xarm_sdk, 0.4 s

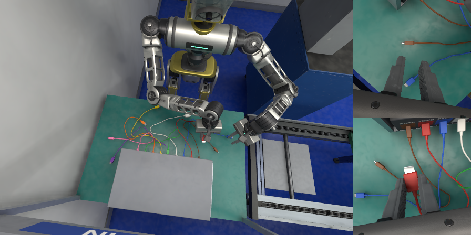R 450 94 186, 26 3 -97, 13 -99 1, 19. L 444 232 191, 19 -29 -94, -82 -57 1, 22. Base. Camera 666 -43 971, -35 -1 -94, -14 99 4
right.set_servo_cartesian([450.2, 93.8, 186.5, 179.7, -14.9, 7.5])
right.set_gripper_position(145)
left.set_servo_cartesian([444.4, 231.9, 191.0, 179.6, -20.0, -55.4])
left.set_gripper_position(169)
base.move(0.0, 0.0, 0.0)

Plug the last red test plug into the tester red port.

right.set_servo_cartesian([510.8, 102.3, 201.0, 179.7, -15.3, 1.4])
right.set_gripper_position(0)
left.set_servo_cartesian([444.4, 232.0, 191.0, 179.6, -20.0, -55.4])
base.move(0.1, 0.0, 0.0)
